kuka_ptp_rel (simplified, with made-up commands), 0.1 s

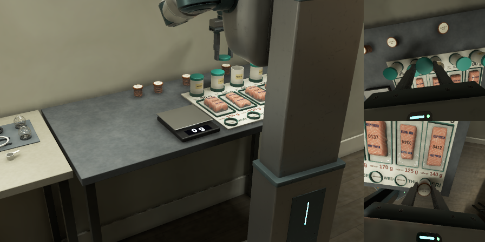R joints 80 81 -122 131 -122 61 -125, 335 -428 84, 0 1 -100, 8 -100 0, 42. L joints 68 -10 -78 58 64 -92 70, 629 -163 144, -1 0 -100, 9 -100 0, 59. Torso joints 891. Base. Camera -921 709 761, 81 -35 -47, -40 -92 -1

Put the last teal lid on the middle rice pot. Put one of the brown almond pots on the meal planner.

R: PTP_REL {A1 -0.06, A2 0.09, A3 0.03, A4 0.06, A5 -0.07, A6 0.03, A7 0.00}
R: GRIP(34.0)
L: PTP_REL {A1 0.18, A2 -1.72, A3 0.19, A4 -2.38, A5 -0.23, A6 0.36, A7 -0.58}
L: GRIP(47.6)
